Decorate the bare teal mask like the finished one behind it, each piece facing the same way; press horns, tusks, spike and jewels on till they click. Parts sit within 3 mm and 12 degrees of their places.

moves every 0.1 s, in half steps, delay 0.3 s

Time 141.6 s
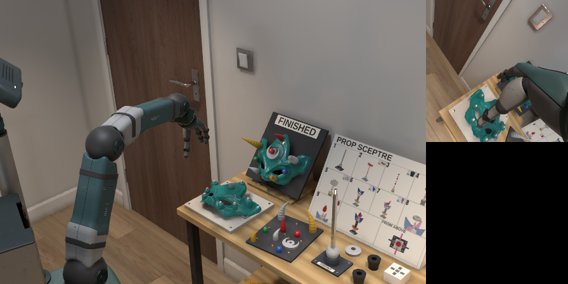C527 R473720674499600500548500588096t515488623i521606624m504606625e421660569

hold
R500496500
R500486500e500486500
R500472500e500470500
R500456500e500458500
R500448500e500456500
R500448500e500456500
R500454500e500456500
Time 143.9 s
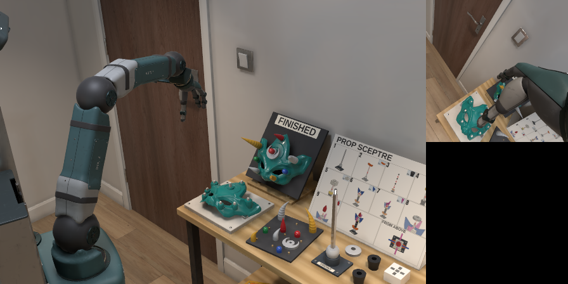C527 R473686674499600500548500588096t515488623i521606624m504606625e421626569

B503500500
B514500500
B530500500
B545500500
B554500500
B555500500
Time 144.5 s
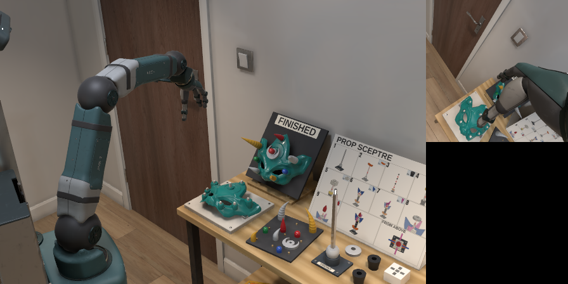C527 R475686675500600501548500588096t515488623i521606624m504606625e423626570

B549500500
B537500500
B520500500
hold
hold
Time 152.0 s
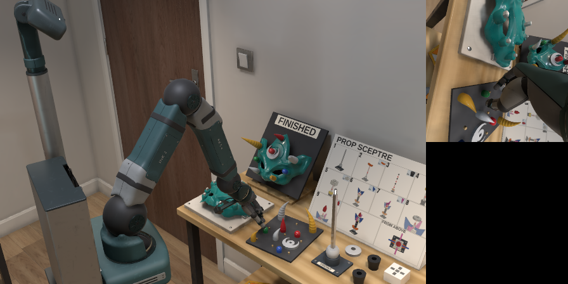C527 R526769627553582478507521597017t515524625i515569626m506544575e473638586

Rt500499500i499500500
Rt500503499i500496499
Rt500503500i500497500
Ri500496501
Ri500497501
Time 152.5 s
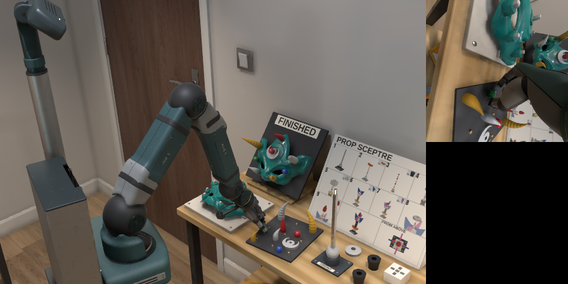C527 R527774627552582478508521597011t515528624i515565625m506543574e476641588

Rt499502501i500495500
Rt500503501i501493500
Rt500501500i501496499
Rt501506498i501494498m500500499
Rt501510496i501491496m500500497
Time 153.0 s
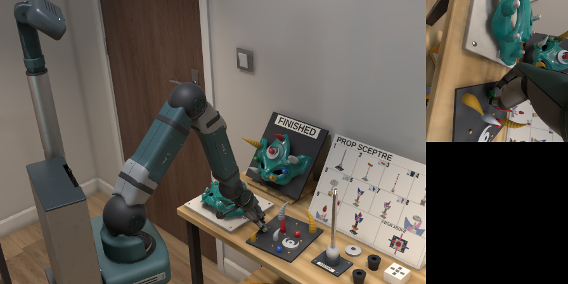C527 R527774627552582478508521597006t515531625i515560626m506543574e476641588

hold
Rt501511497i501490497m500500497
Rm500500497
Rm500500497
hold
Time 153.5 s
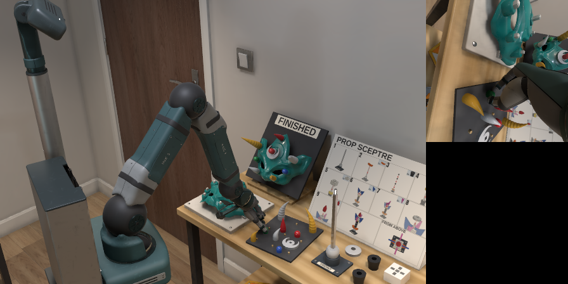C527 R527774627552582478508521597004t515531624i516558625m506544571e476641588

R498492499i502490497m500500497
R497478501
R493456502
R488438505500498500500m500500497
R482424511500496500500
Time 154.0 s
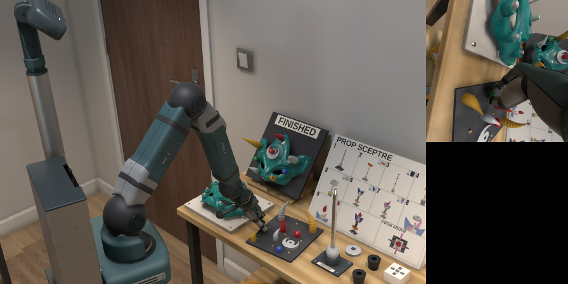C527 R527773627552582478508521597004t515532624i516558626m506544567e476640588

R477416520500492500500
R463428537500488500500t502511497m500501498
R444456558500480500500
R428484576500476500500
R421498584500474500500
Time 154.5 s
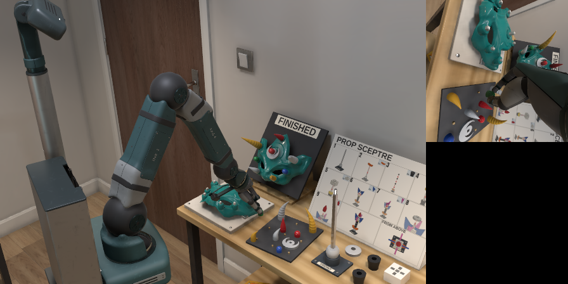C527 R523755630553582480504521598004t515532624i516558626m506544564e465630581

R418502585500474500500
R416504585500474500500
R414504586500474500500
R414504586499474502500
R417504583499476502500
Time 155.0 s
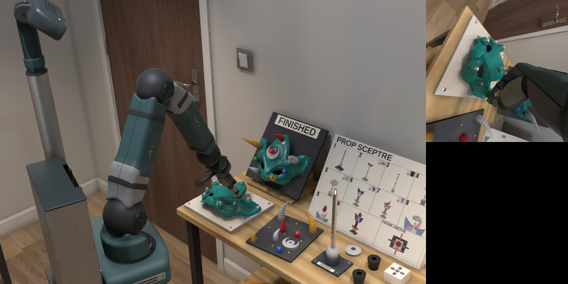C527 R505752649556582492483521596004t516532624i516559626m506545562e456628584

R423504578502478501500
R435504565502482501500
R452500546502488501500
R470500528
R483500514500496500500
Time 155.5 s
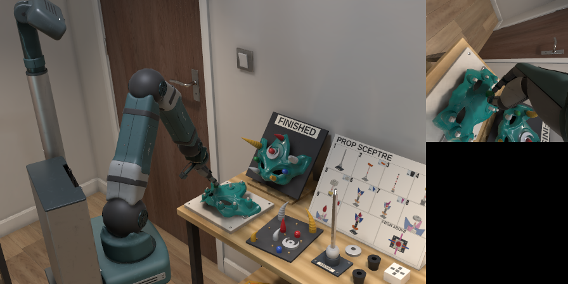C527 R485753670557582504463521590004t516532624i516559626m506545562e450631593

R492500506500498500500
hold
hold
hold
hold
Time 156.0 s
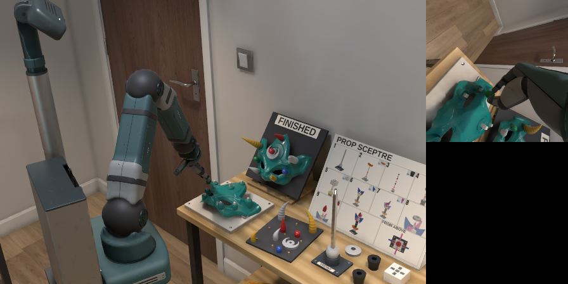C527 R480753676556582507459521589004t516532624i516559626m506545562e447633596

R500500500
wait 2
R498508499501504503500
R495518496505506506500
R495522496505506504500
R496520499503504503500
R500516500
R500512500499502502500
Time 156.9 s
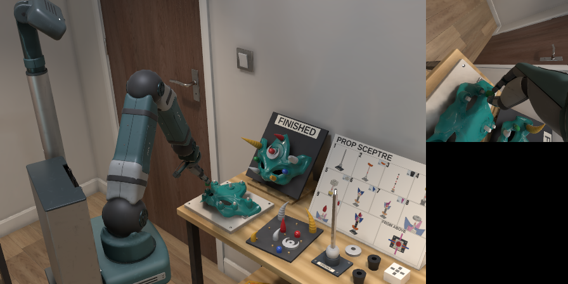C527 R479754675555583506460519590004t516532624i516559626m506545562e448633597

R502506501498506506500
R502502501496512511500
R503500503495522517500
R505500504493528523500t503510497
R505500504492534525500
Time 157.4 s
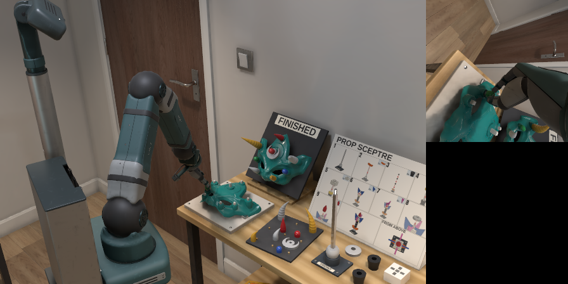C527 R479758675553585505463517591004t516532624i516559626m506545562e448635599

R505500504494538525500
R507498504496540526500
R508498502498542525500t500509498i500492498
R506502500499542523500t499502500i500497499m500500502
R506504500502542521500t497499501i500498499m500499503
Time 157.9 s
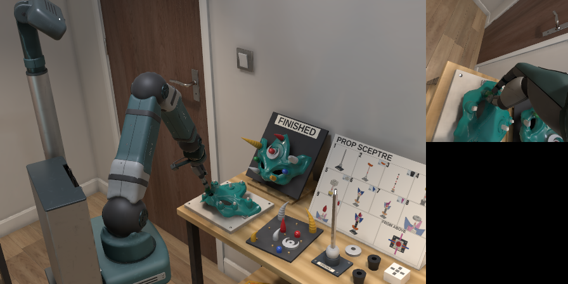C527 R479758675535593489484517597003t517533624i516557626m506545562e450636600

R509504499502542521500t498500500i501497499
R509504499504542520500
R508504496505540518500
R506504495505536516500
R504504495505528512500i500497499m500500501
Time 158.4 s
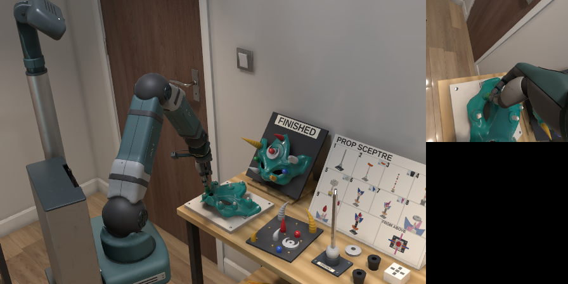C527 R480758676509598481517517597000t517539623i517552624m506544565e452637601

R503504497504518508500
R501506496499502502500
R501506496497490497500m500500501
R499506496497490495500
hold
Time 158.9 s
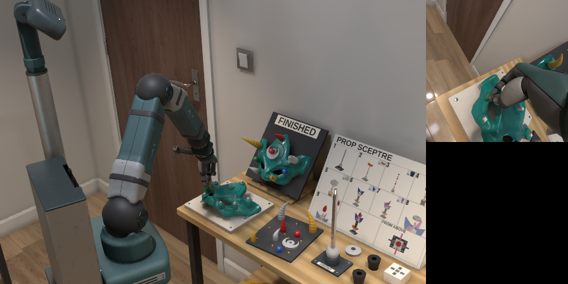C527 R480758676491599485541517589000t516538623i517552624m506544566e453637600

hold
hold
Rt500498500i500502500m500500502
R501508496t499493501i499509501m500499504
Rt499489502i498514501m500498505
Rt499489502i498514501m500499504
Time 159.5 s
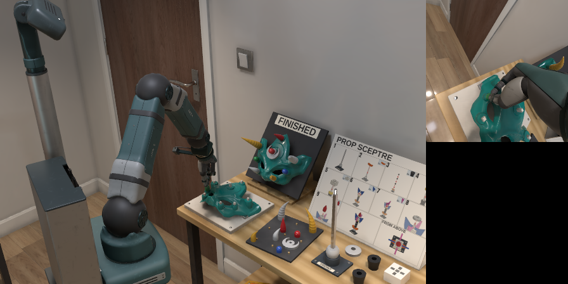C527 R480758676494599484538517591000t516538623i517552624m506544567e453637600

Rt499489502
Rt500496500i500502500m500501502
Rt500499500
Rt500501500
hold
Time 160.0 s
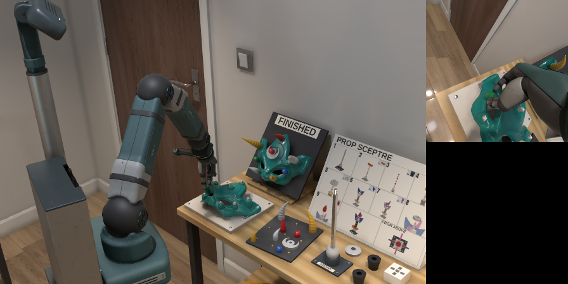C527 R481759676494598484538518591013t515526625i515567625m506543573e453638601

Rt500501500
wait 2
R499498497509500497500
R498494493519502492500t500501500
R497492491524502491500t501509498i501493498m500500499
R499492491521502492500t500502500i500498500m500500501
R499496496t501510497i501491498m500500499
R501498498505500497500t499497501i499502501m500500501
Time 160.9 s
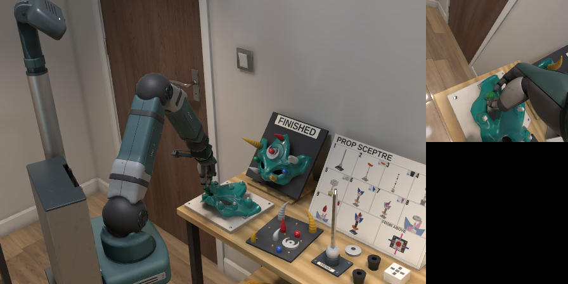C527 R480759676495599488538513592013t515527624i516567625m507543574e453636599

Rt500507498i500495498m500500499
R500500500500500500500t499499501i499501501m500500501
Rt500501501
Rt500500502i500501502
Rt500503501i500498501
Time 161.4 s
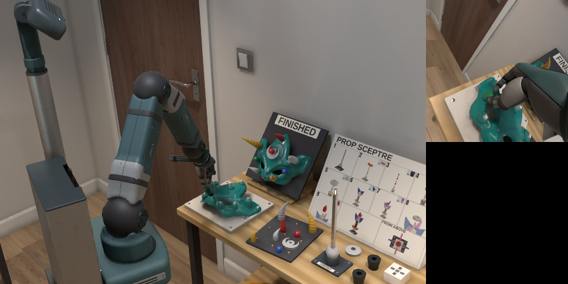C527 R480757675500600500539500592004t515533623i516561624m507543574e452635597

Rt500505500i500496500
Rt500506500i501494500
Rt500505500i501494500
Rt500502499i501496499
R500502500t501507497i501493497m500500499
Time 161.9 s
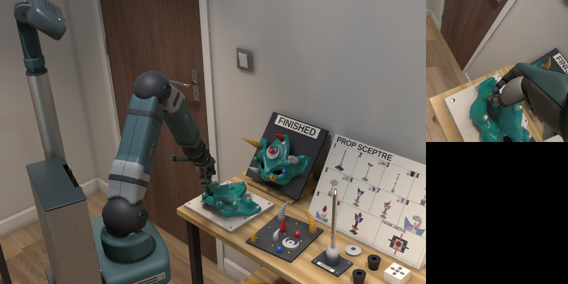C527 R480757675500600500539500592001t515536625i516560626m507543574e452635597

R500508500t501510497i501491497m500500498
R500514500
R499518497m500500498
R499524497
R499530497
